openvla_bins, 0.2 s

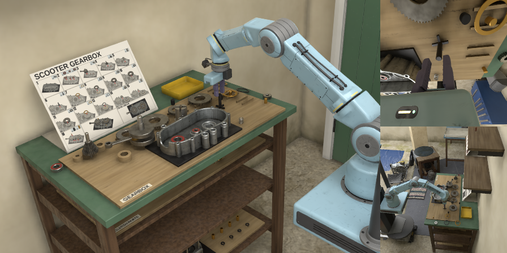R 121 -140 1754, 7 86 50, 65 -42 63, 25. Camera 847, -8 -86 -50

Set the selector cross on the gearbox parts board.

127 133 129 128 128 128 90
